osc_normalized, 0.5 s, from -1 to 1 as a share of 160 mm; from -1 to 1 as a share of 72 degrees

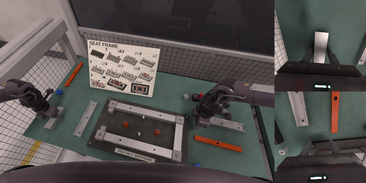R 400 -289 43, 0 0 -100, -97 22 0, 60. L 409 484 0, 0 0 -100, -25 -97 0, 52. Base. Head 3 56. Camera 127 4 712, 56 2 -83, 4 -100 0

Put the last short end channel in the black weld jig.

[0.000, 0.000, 0.000, 0.000, 0.000, 0.000, -0.08, 0.002, -0.006, 0.049, 0.000, 0.000, 0.000, 1.00, 0.000, 0.000, 0.000, 0.000, 0.000]
